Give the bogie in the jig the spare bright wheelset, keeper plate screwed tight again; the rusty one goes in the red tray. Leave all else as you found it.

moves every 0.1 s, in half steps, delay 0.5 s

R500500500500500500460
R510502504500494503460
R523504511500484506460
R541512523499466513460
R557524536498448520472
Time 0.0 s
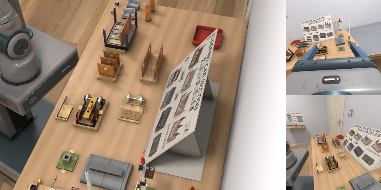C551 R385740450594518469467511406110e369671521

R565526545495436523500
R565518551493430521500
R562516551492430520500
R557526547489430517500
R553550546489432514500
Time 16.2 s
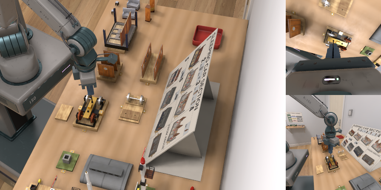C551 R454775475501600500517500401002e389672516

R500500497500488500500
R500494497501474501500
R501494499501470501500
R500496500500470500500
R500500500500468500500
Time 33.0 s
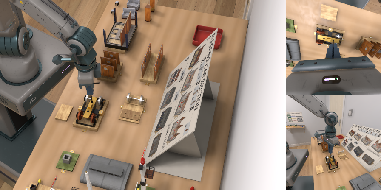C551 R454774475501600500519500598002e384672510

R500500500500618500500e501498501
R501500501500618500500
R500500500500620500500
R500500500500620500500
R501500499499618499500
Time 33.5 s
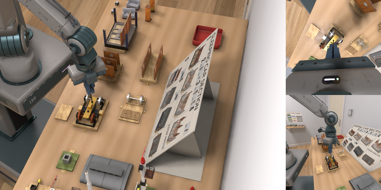C551 R454774475500600500597500525002e387672514

R501500499499618499500
R501500501500610500500
R500502500500570500500
R500504500
R500506500500504500500
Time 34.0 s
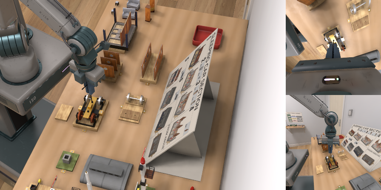C551 R454774475500600500564500424002e388672515

R500508500
hold
hold
hold
R499500501500450500500
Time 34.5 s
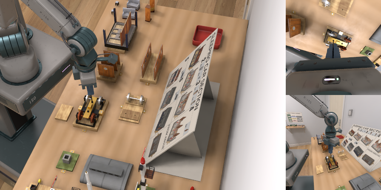C551 R454775475500600500516500401002e389672515

R499502501500400500500e493502490
R499502501500382500500
R500500500501382501500
R500502500501382501500
R500502500500380500500
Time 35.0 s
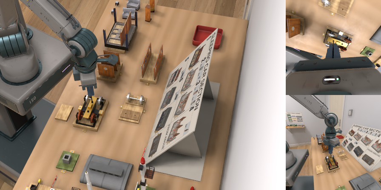C551 R454776475500600500531500405002e389672515

R499502499500380500500
R499502499500382500500e491502486
R499502499500382500500
R499502499500380500500
R500502500500380500500e490504482
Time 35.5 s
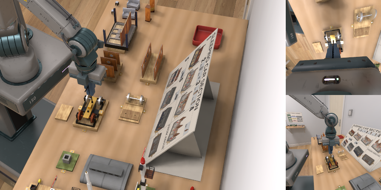C551 R454776475500600500599500486002e387672513

R501502499500382500500
R501502499500382500500e484506473
R501502499500380500500
R501502499500380500500e478510462
R500502500500382500500
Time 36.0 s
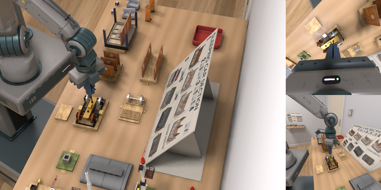C551 R454775475501600500555500583002e385673509

R500502500501382499500e469518443
R500500500501380499500
R501500501501380499500
R501500501500382500500
R501500501501382499500
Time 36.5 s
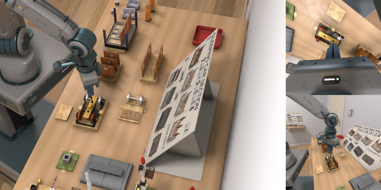C551 R454775475500600500449500586002e380675501

R500500500503382500500e471558411
R500500500503382500500
R501500501501390499500
R501494501501432499500
R501488501500484500500
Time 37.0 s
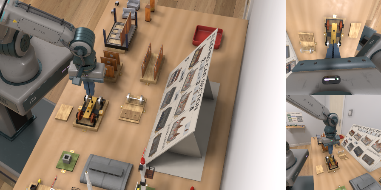C551 R454775475501600500400501491002e372683482

R500490500500546500500
R499498501500594500500
R500500500500614500500
R500500500500618500500
R499500499500620500500
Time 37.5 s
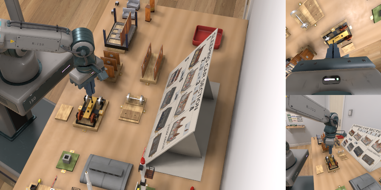C551 R454774475501600501432501427002e368694468

R500500500500620500500
R500500500500618500500
R500500500500618500500
R500498500500618500500
R499498501500618500500
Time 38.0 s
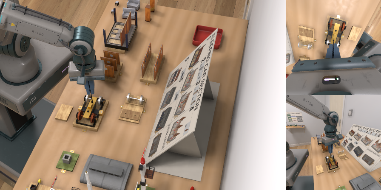C551 R454774475501600501402501520002e373681487

R500500500500618500500e519490538
R500500500500618500500
R500500500500618500500
R499500501500618500500
R500500500500618500500
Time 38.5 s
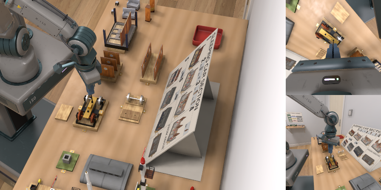C551 R454774475501600500486500599002e382673505

R500500500500618500500e506498508
R500500500500620500500
R500500500500620500500
R501500501500618500500
R500500500500618500500
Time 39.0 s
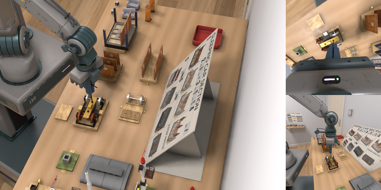C551 R454774475500600500576500565002e386672512

R500500500500620500500
R500498500500620500500
R500498500500618500500
R500500500500610500500
R501502499500568500500
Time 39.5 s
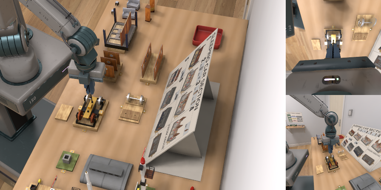C551 R454774475500600501591500459002e387672514

R501504499499524499500
R500508500
R499508501e497502489
R500506500e497502489
R500504500501500501500
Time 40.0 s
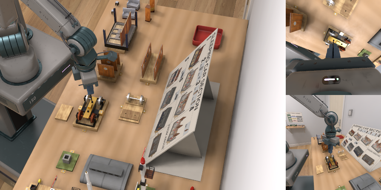C551 R454774475500600501518501402002e388672515

hold
hold
R499500501500450500500
R499502501500400500500
R499502501500382500500
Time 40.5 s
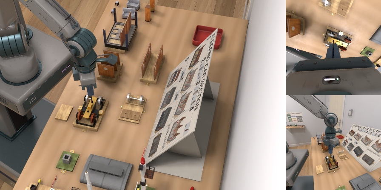C551 R454776475500600501516501401002e388672514

R499502501500382500500
R500502500501382501500
R500502500501382501500e493502485
R499502499500380500500
R499502499500380500500
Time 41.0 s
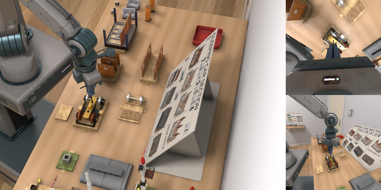C551 R454775475501600500576499435002e388672514

R500502500500382500500e490502482
R500502500500382500500
R500502500500380500500
R501502499500380500500e485506475
R501502499500382500500
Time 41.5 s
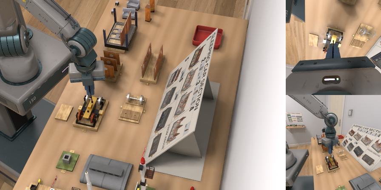C551 R454775475501600500595499531002e386672512

R501502499500382500500e477510461
R500502500500380500500
R501502499501380499500
R500500500501382499500e468526433
R501500501500382500500
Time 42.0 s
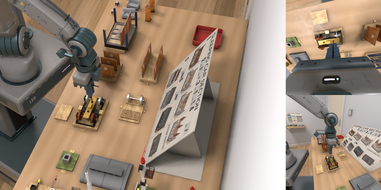C551 R453775475501600500514500599002e383673506

R501500501501380499500
R500500500501380499500
R500500500503382500500
R501500501501382501500
R501500501500382500500
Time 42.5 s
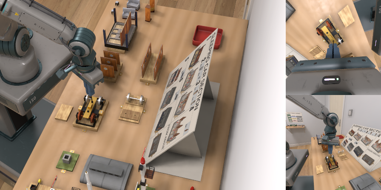C551 R454775475501600500411501546002e375679491

R500500500501390499500
R500494500503432500500
R500488500501484501500
R499490501500546500500
R499496501500594500500
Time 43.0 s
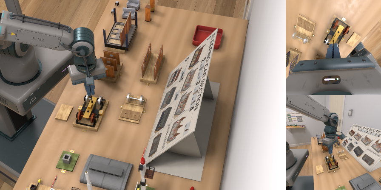C551 R454775475500600500414500449002e369692470

R500500500500614500500
R501500499500618500500
R500500500500620500500
R500500500500620500500e526456574
R500500500500618500500
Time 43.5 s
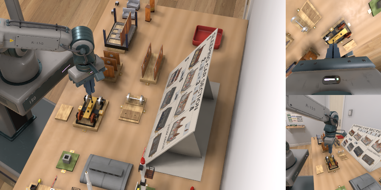C551 R453774475501600501411501454002e368692471

R500500500500618500500
R500500500500618500500
R500500500500618500500e529480559
R499500501500618500500
R499500501500618500500
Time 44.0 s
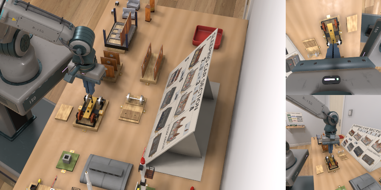C551 R454774475501600501420500560002e375678492

R500498500500618500500
R500500500500618500500e513496518
R500500500500618500500
R500500500500618500500
R501500501500618500500
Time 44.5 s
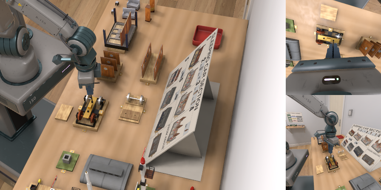C551 R454774475501600500520500598002e383673508

R500500500500618500500
R500500500500618500500
R500500500500620500500
R501500501500620500500
R500498500500618500500
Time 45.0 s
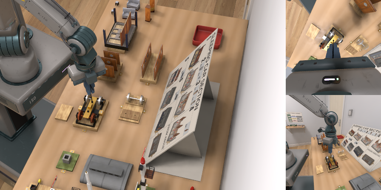C551 R454774475500600500597500525002e386672512

R501498499500618500500e499500501
R501500499500610500500
R499504499500570500500
R500504500
R500506500499504499500
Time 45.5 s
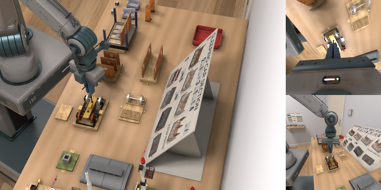C551 R454774475500600501565501424002e388672515

R500508500
hold
R500502500
R500502500501500501500
hold
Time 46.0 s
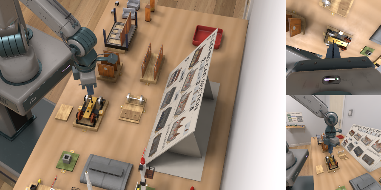C551 R454775475501600500517500401002e388672514

hold
R499502501500454500500
R499502501500408500500
R499502501500392500500
R500502500500390500500e493500487
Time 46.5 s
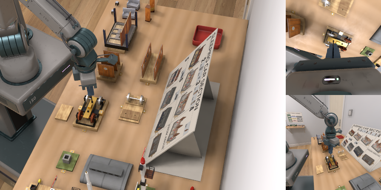C551 R454775475500600501517501401002e388672514

R500502500500390500500
R499502499500390500500
R500502500500390500500
R500502500500390500500
R499502499500390500500e491504483
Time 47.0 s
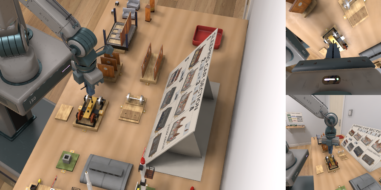C551 R454775475501600500579500439002e387672513

R500502500500390500500
R500502500500390500500
R500502500500390500500e487504476
R501502499500390500500
R501502499500390500500
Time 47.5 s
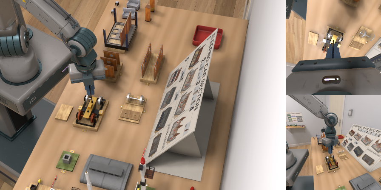C551 R454775475501600500593499536002e385672510

R501502499500390500500e477512461
R501500499500398500500
R501496499501436499500
R500490500500484497500
R501490501499542499500
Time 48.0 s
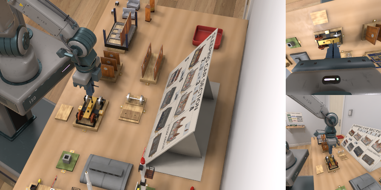C551 R454775475500600500517500599002e382674504

R500494500500588500500
R500500500500606500500e519490535
R500500500500608500500
R500500500500608500500
R501500501500608500500
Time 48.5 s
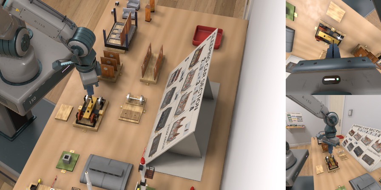C551 R453774475501600500482500598002e379674502

R500500500500608500500
R500500500500608500500
R500500500500610500500
R500498500500610500500
R500498500501608499500
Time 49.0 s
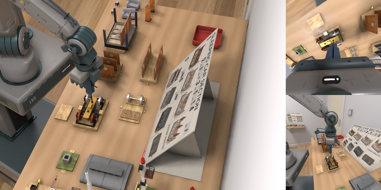C551 R454774475501600500574500567002e384672510

R500500500500608500500e501500501
R500500500500608500500
R501500499500610500500
R501500501500610500500
R500500500500602500500
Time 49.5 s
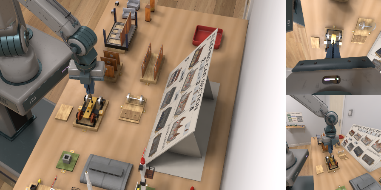C551 R454774475500600501596500471002e387672514

R499502499500562500500
R500504500500522500500
R500508500
R500508500
R500506500
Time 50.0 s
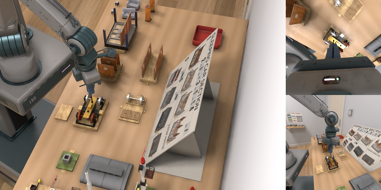C551 R454774475500600501521501402002e388672515

R500504500500500500500
hold
hold
R499502501500452500500
R499502501500402500500
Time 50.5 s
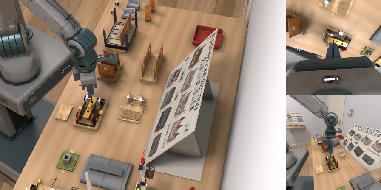C551 R454775475500600501517501401002e388672514

R499502501500384500500e493502487
R500502500500384500500
R499502499500384500500
R500502500500382500500
R499502499500382500500e491502483
R499502499500384500500
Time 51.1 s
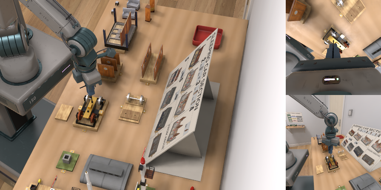C551 R454775475501600500575500434002e387672513

R499502499500384500500
R500502500499382501500e488506478
R500502500499382501500
R501502499500384500500
R501502499501384499500e478510459
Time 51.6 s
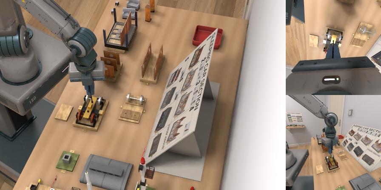C551 R454775475501600501597499526002e385672510

R501502499501382499500
R501502499501382499500e469520443
R501502499499384499500
R501502499500384500500e466532429
R503502500501384499500
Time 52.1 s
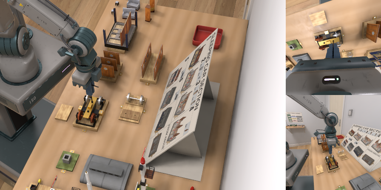C551 R454775475500600500522500598002e381674503

R501502499501382499500
R501502501501382499500
R500500500500384500500
R500500500500392500500
R500494500501432499500e488538455
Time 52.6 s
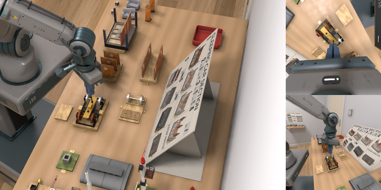C551 R454775475500600500423500564002e373681486

R500486500500484500500
R501486501500544500500
R501492501500590500500
R500494500500608500500
R499494499500610500500
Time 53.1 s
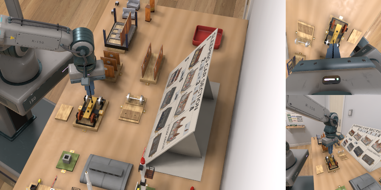C551 R454775475501600501403501475002e368694469

R497496494500610500500e520458569
R497498489500612500500
R495500485500612500500
R495500485500610500500
R495500485500610500500e525482549
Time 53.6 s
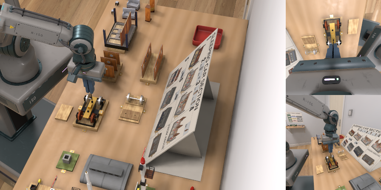C551 R453772475501600500418500557002e371683483

R495500485500610500500e523488539
R495500485500610500500e522490532
R495498485500610500500e517492525
R495500485500610500500e516494518
R495500485500610500500e513496512
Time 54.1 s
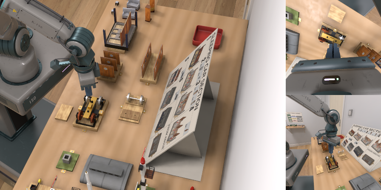C551 R452772471501600500509500600002e378675500

R497500486500612500500e510498510
R497500486500612500500e510500507
R497504492500610500500e510500507
R500508497500610500500e510500507
R501510501500612500500e510500504
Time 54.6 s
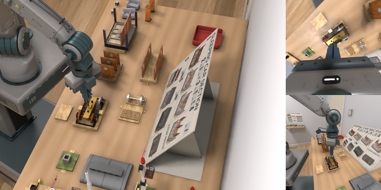C551 R451772466500600500590499543002e383673506

R500510500500604500500
R500508500500564500500
R500508500500522500500
R500508500
R500508500
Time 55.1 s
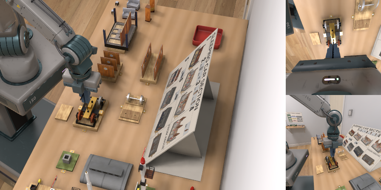C551 R451774465500600501587500451002e386673508

hold
R500502500
hold
hold
R500502500500450500500
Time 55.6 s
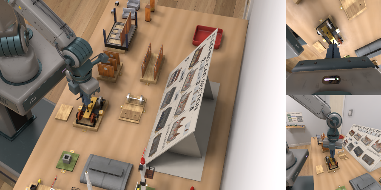C551 R451776465501600501570500428002e387673507

R500502500500400500500
R500502500500382500500e487504485
R500502500500380500500
R499502499500380500500
R500502500500380500500e483504475
R500502500500380500500
R499502499500380500500e477510467
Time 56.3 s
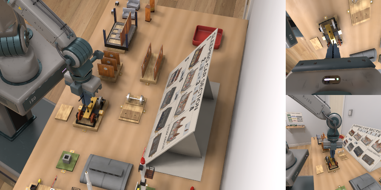C551 R451776465500600500595500468002e385674506

R501502499500380500500
R501502499500380500500e469518454
R501502499501378499500
R501502499501378499500
R501502499501380499500e463534434
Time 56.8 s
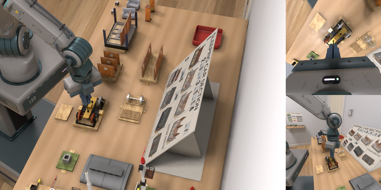C551 R451776465500600500570500571002e381675500

R501502499500380500500
R501502499501380499500e465548427
R500500500501380499500
R501500501501380499500
R501500501501380499500e477564431
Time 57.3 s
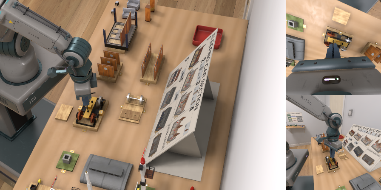C551 R451776465500600500466500594002e372682485

R501500501501380499500
R500500500501388499500
R500494500501430499500
R500488500500484500500
R500488500500546500500
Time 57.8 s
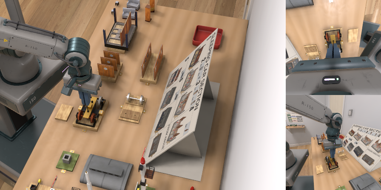C551 R451776465500600500401500510002e365695467

R501496501500594500500e508452544
R500502500500616500500
R500500500500620500500
R499498501500618500500
R500500500500618500500e524450565
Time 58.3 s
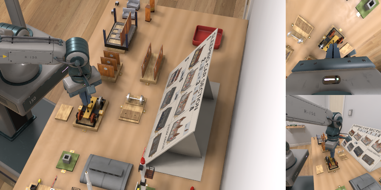C551 R451774465501600501411501454002e364701462

R500500500500618500500
R500500500500618500500
R500500500500618500500
R500500500500618500500e531472557
R500500500500618500500
